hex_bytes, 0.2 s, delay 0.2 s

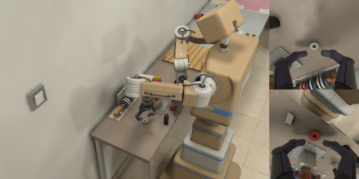R 215 1241 1337, -14 99 0, 1 0 -100, 45, tips 0 -31 130, 0 30 131. L 37 1242 1223, -7 99 12, -86 0 -51, 35, tips 0 26 130, 0 -25 131. Base. Camera 1275, -1 64 77, 100 2 0

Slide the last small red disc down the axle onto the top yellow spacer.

8168098C8800800800A46800800800800800800800800800800800800B97800800800800800800800800800
